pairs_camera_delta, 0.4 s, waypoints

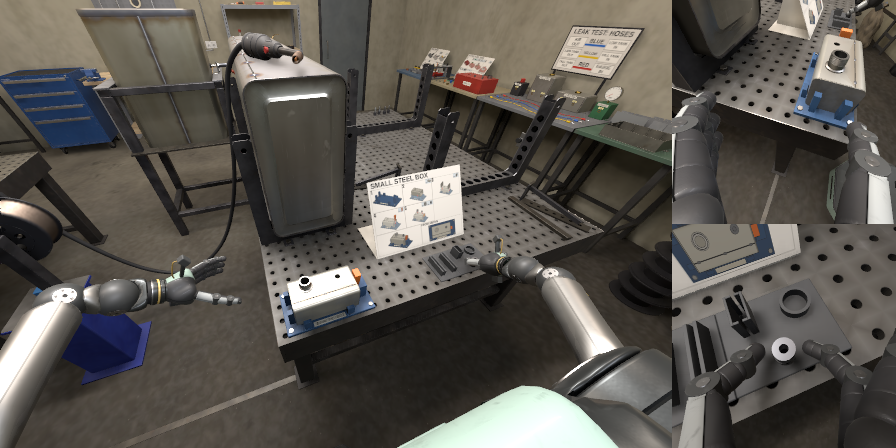R 523 135 906, 0 3 100, 100 0 0, 38, tips 0 -29 145, 23 103 129, 0 27 147, -23 101 131. L -312 164 692, 72 2 70, 58 53 -61, 126, tips 0 76 145, 23 -74 147, 0 -74 147, -23 -74 147. Base. Head -20 41. Camera 738, 0 -75 -66

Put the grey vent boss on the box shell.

R: position x=-2 y=-1 z=+0 grip=+1 thumb thumb_x=+0 thumb_y=+0 thumb_z=+0 index index_x=+0 index_y=+0 index_z=+0 middle middle_x=+0 middle_y=+0 middle_z=+0 ring ring_x=+0 ring_y=+2 ring_z=-1 | L: position x=+0 y=+0 z=+0 thumb thumb_x=+0 thumb_y=+0 thumb_z=+0 | base forward=+0 left=+0 turn_left=+0.0
